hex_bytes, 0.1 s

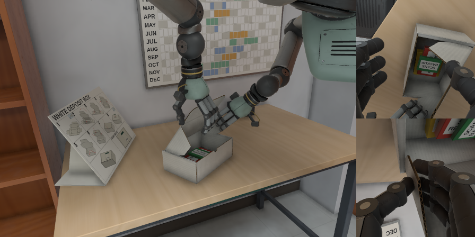R 147 376 930, -67 69 28, -52 -16 -84, 0, tips 0 -9 144, 23 6 147, 0 7 146, -23 6 147. L 34 280 707, 2 100 7, -83 -3 55, 73, tips 0 46 145, 23 -45 147, 0 -45 147, -23 -44 147. Base. Camera 511, -2 35 94, 100 6 0

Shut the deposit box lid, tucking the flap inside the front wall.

800800800800800800FFF80080080080080080080080080080080080076E86273682382D84769B800800800800800800800800800800800800800800800
